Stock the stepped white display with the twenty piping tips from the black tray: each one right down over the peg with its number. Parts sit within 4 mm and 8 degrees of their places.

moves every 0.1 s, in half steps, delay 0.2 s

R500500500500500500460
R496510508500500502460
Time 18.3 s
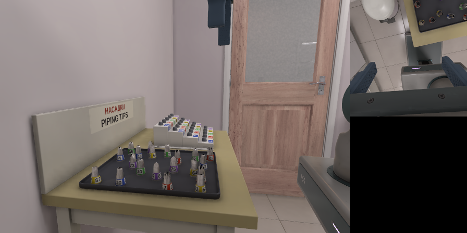C509 R517484331500600500533500594110e605416342

R492528520502500504460
R484550538502500506463
R478570552502498508500
R473580560502498510500
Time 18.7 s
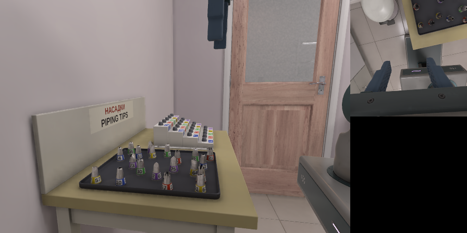C509 R516487333498600501533500594045e604416342

R473582562504498510500
R475582562504498510500
R473582560504498510500
R473582560504500510500
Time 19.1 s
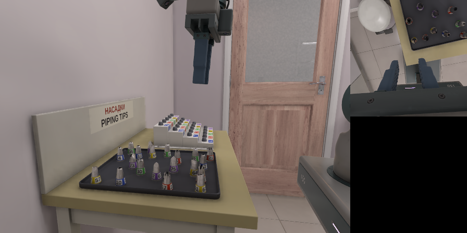C509 R511503345492600503531500595033e600416343

R473580560504500510500
R473580562502498510500
R473582562502498510500
R475582562504498510500
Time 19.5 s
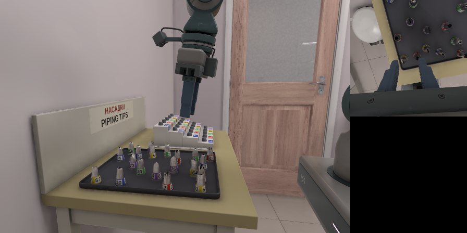C509 R506520358485599505531500595033e591416344

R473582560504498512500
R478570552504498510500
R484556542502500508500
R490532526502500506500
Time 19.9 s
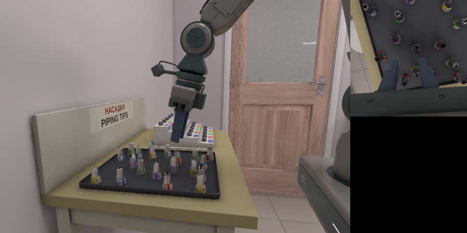C509 R501535368479598506529500596033e577419347

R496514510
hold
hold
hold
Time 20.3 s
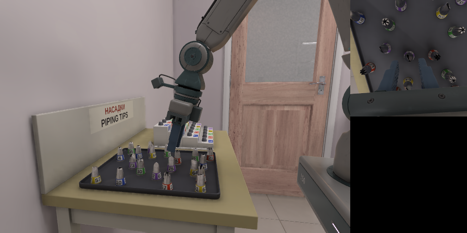C509 R499543374475597507529500596033e570422351

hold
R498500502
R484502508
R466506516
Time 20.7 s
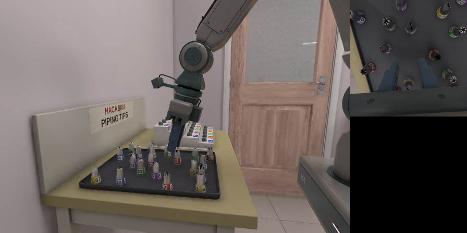C509 R499543374475597508529500596033e570422351

R446508524
R436510529
R442508528
R456508522
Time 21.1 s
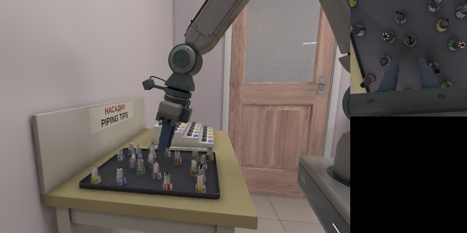C509 R491544378475597508529500596033e565424352

R478504510
R492500504
hold
hold
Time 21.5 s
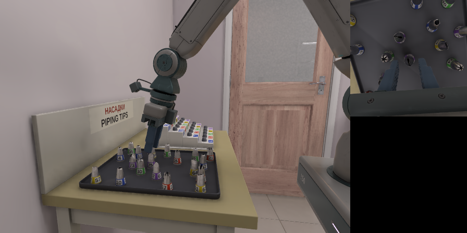C509 R483546381475597507529500596033e558428355

R500528500
R500552500
R502556500
R500538502
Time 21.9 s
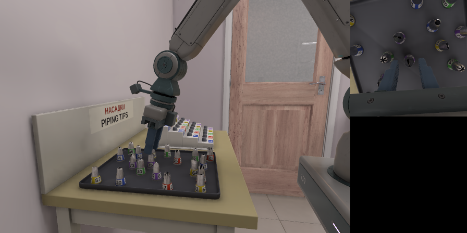C509 R483549381475597508529500596033e557429355

R502518500
R500508500
hold
hold
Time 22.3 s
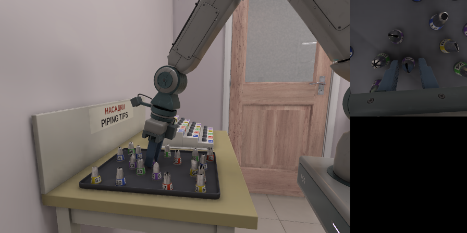C509 R483556382475597508529500596033e552432357

R500498500500500500483
hold
hold
hold
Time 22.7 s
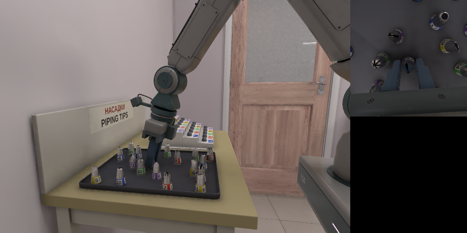C509 R483556382475597508529500596020e552432357

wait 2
R500496500
R500476500
R500454506
R504434530
R507428560
